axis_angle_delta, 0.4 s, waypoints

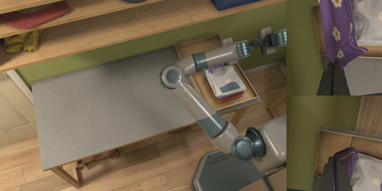R 582 -111 1107, 58 0 -81, -81 0 -58, 5. L 582 100 1107, 58 0 -81, -81 1 -58, 3. Base. Camera -118 738 2191, 47 -15 -87, -32 -95 -1

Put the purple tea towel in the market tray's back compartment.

right position: 12.9 -0.1 -2.3; rotation: 0.00 -1.00 0.02 12.8; gripper: 0.6
left position: 12.8 0.0 -2.3; rotation: -0.01 -1.00 0.00 12.5; gripper: 0.0
base: 0.0 0.0 0.0
